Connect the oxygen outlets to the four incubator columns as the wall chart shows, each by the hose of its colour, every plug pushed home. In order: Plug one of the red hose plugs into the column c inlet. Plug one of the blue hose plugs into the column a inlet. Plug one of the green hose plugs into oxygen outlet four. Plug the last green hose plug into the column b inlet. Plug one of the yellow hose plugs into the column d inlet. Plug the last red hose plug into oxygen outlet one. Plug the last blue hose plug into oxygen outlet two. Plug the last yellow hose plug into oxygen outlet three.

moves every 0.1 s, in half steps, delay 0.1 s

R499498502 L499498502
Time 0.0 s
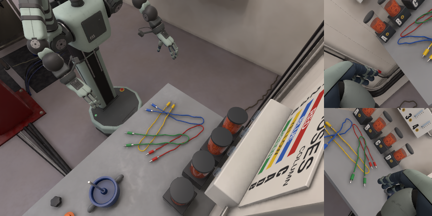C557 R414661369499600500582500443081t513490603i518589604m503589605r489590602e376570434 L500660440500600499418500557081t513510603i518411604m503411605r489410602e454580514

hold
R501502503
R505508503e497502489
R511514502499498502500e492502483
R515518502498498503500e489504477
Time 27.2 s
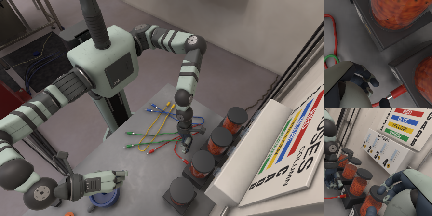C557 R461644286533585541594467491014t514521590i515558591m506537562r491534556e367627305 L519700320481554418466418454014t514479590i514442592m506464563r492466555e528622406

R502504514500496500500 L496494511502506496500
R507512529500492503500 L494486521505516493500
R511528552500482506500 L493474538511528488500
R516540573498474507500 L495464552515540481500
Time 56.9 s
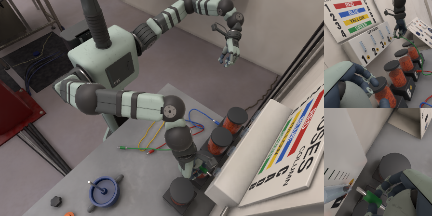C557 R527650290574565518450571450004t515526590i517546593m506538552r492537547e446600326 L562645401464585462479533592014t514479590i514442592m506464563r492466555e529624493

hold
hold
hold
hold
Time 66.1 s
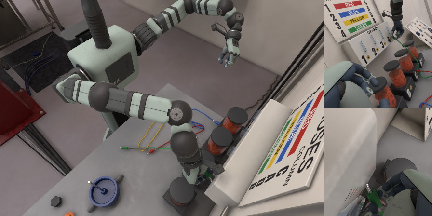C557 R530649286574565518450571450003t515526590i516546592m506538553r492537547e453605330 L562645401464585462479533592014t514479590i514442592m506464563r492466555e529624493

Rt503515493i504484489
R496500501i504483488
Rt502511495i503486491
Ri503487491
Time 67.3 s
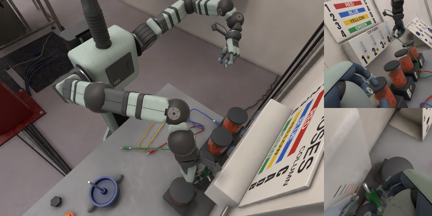C557 R528649288573566518449571450004t516526590i516546593m506538552r492537547e450602328 L562645401464585462479533592014t514479590i514442592m506464563r492466555e529624493

hold
R494500502
hold
hold
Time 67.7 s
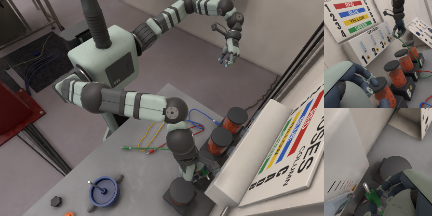C557 R527649288573566518449571450004t516526590i516546593m506538552r492537547e449602328 L562645401464585462479533592014t514479590i514442592m506464563r492466555e529624493

hold
hold
hold
R493500501
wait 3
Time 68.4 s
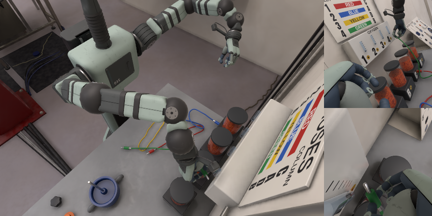C557 R527649288573566519449571450004t516526590i516546593m506538552r492537547e448602327 L562645401464585462479533592014t514479590i514442592m506464563r492466555e529624493

hold
hold
hold
hold
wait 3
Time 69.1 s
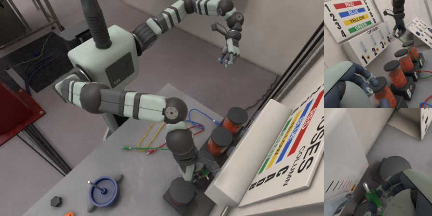C557 R527649288573566519449571450004t516526590i516546593m506538552r492537547e448602327 L562645401464585462479533592014t514479590i514442592m506464563r492466555e529624493

hold
R494500502503500497500
R495500504508498493500
R498500504514496488500
R500502506520494480500t500506498m500500501
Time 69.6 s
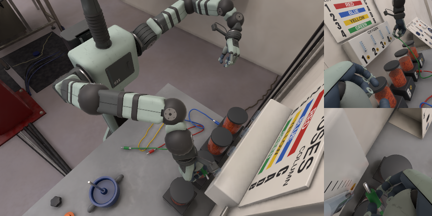C557 R527649289575563522452574453004t516526590i516546593m506538552r492537547e446602324 L562645401464585462479533592014t514479590i514442592m506464563r492466555e529624493

R501502507526494475500
R501500507530492474500t500507497i502489492
R502502511532492472500t500507497i501490493
R502502511532492472500
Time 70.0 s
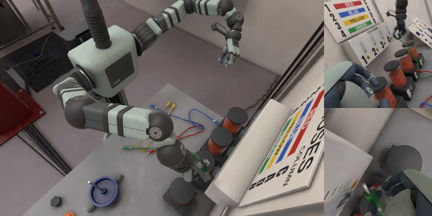C557 R528649291583543536468589466004t515525591i516546592m506538553r492537547e436607313 L562645400464585462479533592014t514479590i514442592m506464563r492466555e529624493

R502500509530490474500i501490494
R501500504530486474500
R498500501530482476500
R497500497528478481500t503508496i500489493
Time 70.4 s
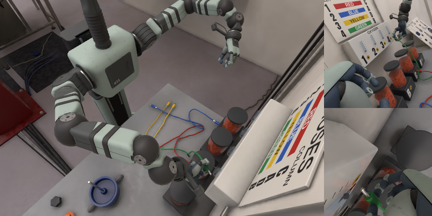C557 R530649292585518549488598485004t514526591i518546592m506538553r492537547e431615307 L562645401464585462479533592014t514479590i514442592m506464563r492466555e529624493

R497500497522476483500t503507497i500490494
R497500497518476487500
R496498498513482491500
R494496500508490493500
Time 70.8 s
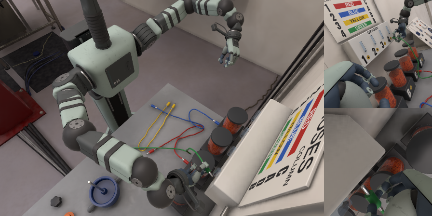C557 R529649292577500564500600500004t515525591i517546592m506538553r492537547e438620308 L562645400464585462479533592014t514479590i514442592m506464563r492466555e529624493

R494498500505496496500
L494498500
hold
hold
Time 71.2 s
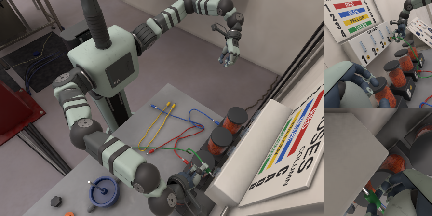C557 R529648292575497567502600503004t515525591i517546592m506538553r492537547e439620309 L562645400464585462479533592014t514479590i514442592m506464563r492466555e529624493

hold
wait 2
R497500500
R499502498
R500502497
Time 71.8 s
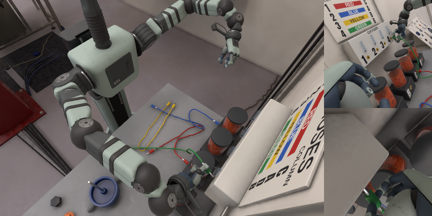C557 R530649291575497567502600503004t515525591i517546592m506538553r492537547e439621309 L562645400464585462479533592014t514479590i514442592m506464563r492466555e529624493

R502502496
R503500495
R500498494500502500500
R495496494498506501500
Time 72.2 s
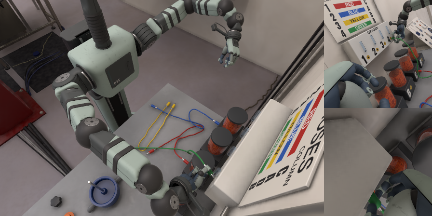C557 R531649290575497566502600502004t515525591i517546592m506538553r492537547e442622310 L562645401464585462479533592014t514479590i514442592m506464563r492466555e529624493

R492496494498510501500t502509496
R489494491498510501500t502511495i501488493
R491494489498512501500t503512494i502487492
R492494491497514500500t503514493i502485490
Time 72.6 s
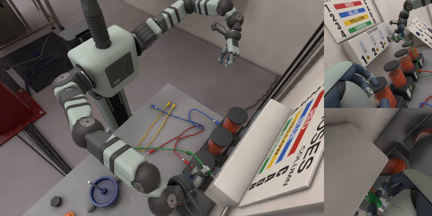C557 R530648289579498561501600502004t515526591i516546592m506538553r492537547e439620309 L562645401464585462479533592014t514479590i514442592m506464563r492466555e529624493

R492496491497518500500t503515492i503484489
R492498494497522503500t503517491i504483487
R493496498497524503500i504484488e470514481
R494494500496520501500
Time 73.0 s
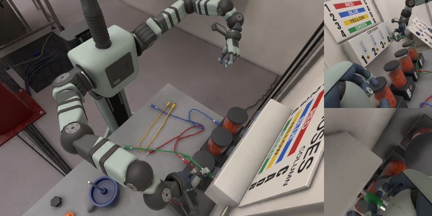C557 R530648288587500549500600500003t516526590i516545592m506538553r492537547e431621304 L562645400464585462479533592014t514479590i514442592m506464563r492466555e529624493

R496496498496514501500
hold
hold
hold
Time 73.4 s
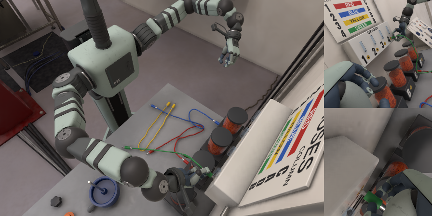C557 R530648288590502543499600498003t516526590i516546592m506538553r492537547e429623303 L562645401464585462479533592014t514479590i514442592m506464563r492466555e529624493

R500496494
R505496490
R508496488
R508496488
R509496486
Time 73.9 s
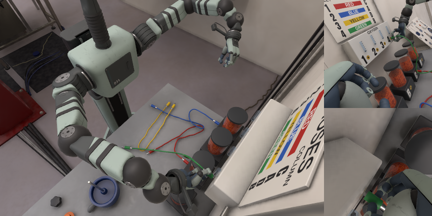C557 R531648287590502544498600499003t516526590i515546592m506538553r492537547e433622305 L562645401464585462479533592014t514479590i514442592m506464563r492466555e529624493

R509496486
R508496488
hold
Rt503515493i504482487
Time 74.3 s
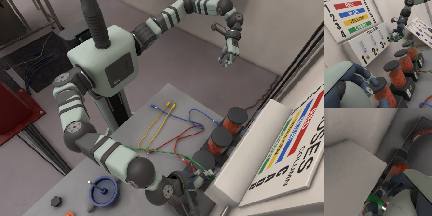C557 R532648285590502543498600499003t514527590i515547592m506538553r492537547e435621307 L562645401464585462479533592014t514479590i514442592m506464563r492466555e529624493

hold
hold
R499496496t502508497i502490494
R494496500t501500500i500499500
R493496501t500499500i499500500
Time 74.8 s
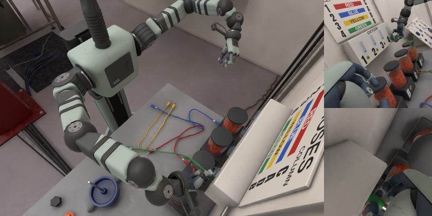C557 R532648285590502543499600498003t514527590i516547593m506538553r492537547e434621306 L562645401464585462479533592014t514479590i514442592m506464563r492466555e529624493

R494496502
R493496504t500499500i500500499
R493496504t500498500
R491496502t500494501i500504499
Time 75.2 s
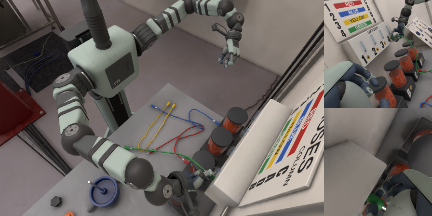C557 R532648285590502543499600498006t514525590i515550593m506538553r492537547e433621305 L562645400464585462479533592014t514479590i514442592m506464563r492466555e529624493

R490498501t500492501i499510498m500499504r500499504
R486498499t500495500i499510497m500500505
R480500496t500499500i499505499m500500505r500499504
R469496492t500502500m499500505r500499504
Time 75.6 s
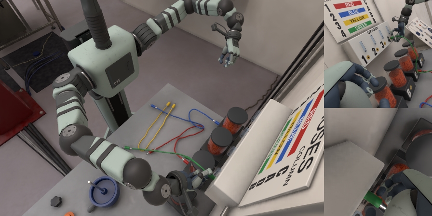C557 R531647285590502543499600498018t514518591i514559591m506538557r492536550e431621304 L562645401464585462479533592014t514479590i514442592m506464563r492466555e529624493

R461492489t500503500i500498501r500499504
R458486489m500499503r500499504
R462486490m500499502
R478490496
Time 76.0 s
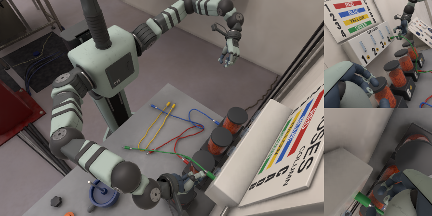C557 R523646283590502543499600498014t514521591i514558592m505537561r492534555e424621301 L562645400464585462479533592014t514479590i514442592m506464563r492466555e529624493

hold
hold
hold
hold
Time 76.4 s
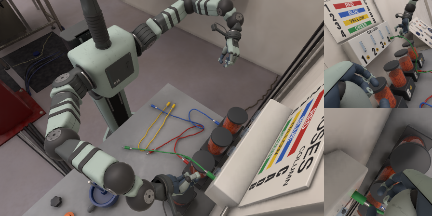C557 R522645282590502543499600498013t514521590i514558592m505536562r492534556e423621301 L562645400464585462479533592014t514479590i514442592m506464563r492466555e529624493

R496498501
hold
hold
R498498501
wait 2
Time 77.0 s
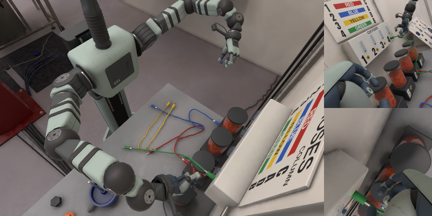C557 R522645282590502543499600498013t514521590i514558592m505536562r492534556e424620302 L562645400464585462479533592014t514479590i514442592m506464563r492466555e529624493

R490500506496494501500
R482502513491484505500
R469506522483472507500
R458506531475460508500
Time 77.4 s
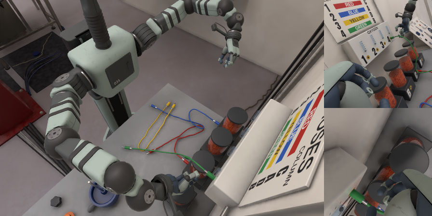C557 R520645284586506550497600494013t514521590i514558592m505536562r492534556e424617303 L562645400464585462479533592014t514479590i514442592m506464563r492466555e529624493

R448510538470450511500
R446512542464444510500
R449516539460440506500
R454520535460438503500
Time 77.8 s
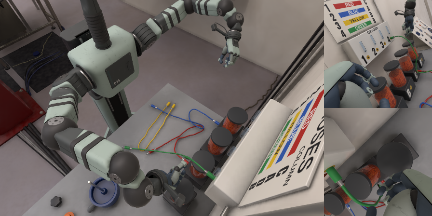C557 R509648293562526574498595468013t514521590i514558592m505536562r492534556e425608307 L562645400464585462479533592014t514479590i514442592m506464563r492466555e529624493

R458522534460440500500
R458522534459440496500
R457524535461440489500
R457526535463440485500
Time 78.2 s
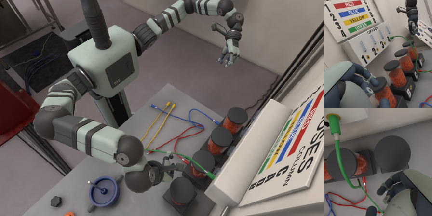C557 R500653300527550582519581445013t514521590i514558592m505536562r492534556e420601309 L562645400464585462479533592014t514479590i514442592m506464563r492466555e529624493

R457530533464440481500
R457532533465440478500
R458534534468440475500
R458534534472442471500
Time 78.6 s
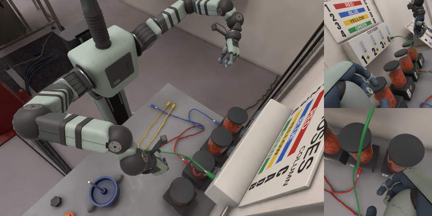C557 R491661307501569572555560442013t514521590i514558592m505536562r492534556e408600307 L562645400464585462479533592014t514479590i514442592m506464563r492466555e529624493

R458536531477442467500
R458538531478440466500
R458540531482440465500
R458540531487440464500
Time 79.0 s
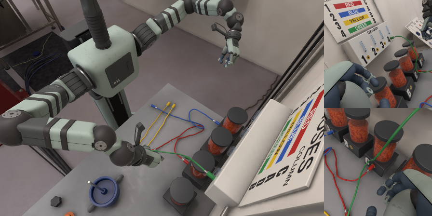C557 R482670313490582556587534465013t514521590i514558592m505536562r492534556e395606304 L562645400464585462479533592014t514479590i514442592m506464563r492466555e529624493

R458544528492438464500
R460544527495436467500e467548484
R461546526499434472500
R463548527499432477500
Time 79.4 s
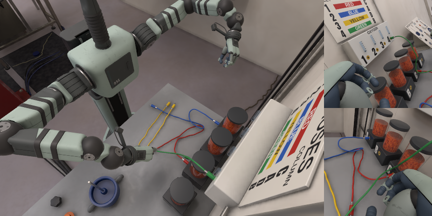C557 R474679319488588546599509507013t514521590i514558592m505536562r492534556e388615301 L562645400464585462479533592014t514479590i514442592m506464563r492466555e529624493

R464550526500430484500
R467550523501430492500
R470548524499428496500
R472548522499426498500
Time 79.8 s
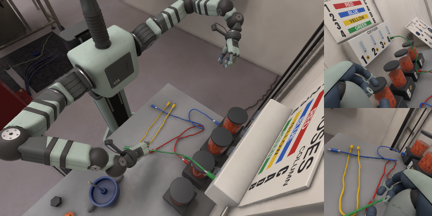C557 R466690324476590537583500555013t514521590i514558592m505536562r492534556e398615300 L562645400464585462479533592014t514479590i514442592m506464563r492466555e529624493

R473548521499428498500
R475548520499430498500
R478550517499438498500
R481548514499448498500
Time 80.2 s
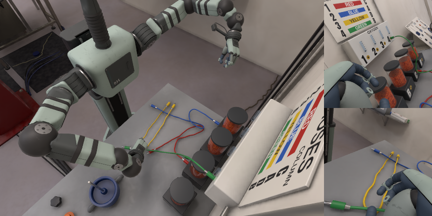C557 R461700328462590519544500590013t514521590i514558592m505536562r492534556e419612303 L562645400464585462479533592014t514479590i514442592m506464563r492466555e529624493

R485540510499464498500
R487528506499478498500
R491514502
R496504501500498500500
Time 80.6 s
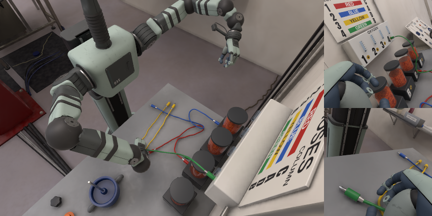C557 R458708329459591509522500598013t514521590i514558592m505536562r492534556e428613306 L562645401464585462479533592014t514479590i514442592m506464563r492466555e529624493

hold
hold
hold
hold
hold
